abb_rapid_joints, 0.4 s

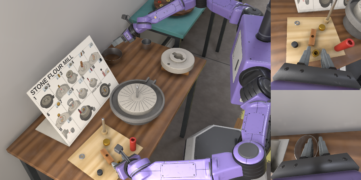R joints 93 41 70 78 46 38 62, 742 -222 73, 76 12 -64, -5 -97 -24, 22. L joints 120 86 41 83 123 55 -84, 537 488 43, 51 -47 -73, -67 -74 1, 36. Torso joints 622. Camera 358 1040 1065, 14 -67 -72, -98 -21 0
T_ROB_R: MoveAbsJ [93.1,40.6,70.3,78.2,46.4,38.3,61.8], vmax, fine, tool0;
T_ROB_R: g_MoveTo 21.8;
T_ROB_L: MoveAbsJ [120.4,85.8,40.8,83.5,122.7,55.2,-84.0], vmax, fine, tool0;
T_ROB_L: g_MoveTo 36.5;
Set_torso [622.3];

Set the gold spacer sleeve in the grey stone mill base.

T_ROB_R: MoveAbsJ [93.1,40.6,70.3,78.1,46.4,38.3,61.8], vmax, fine, tool0;
T_ROB_L: MoveAbsJ [119.5,85.2,40.5,83.1,124.3,54.3,-84.8], vmax, fine, tool0;
T_ROB_L: g_MoveTo 0.5;
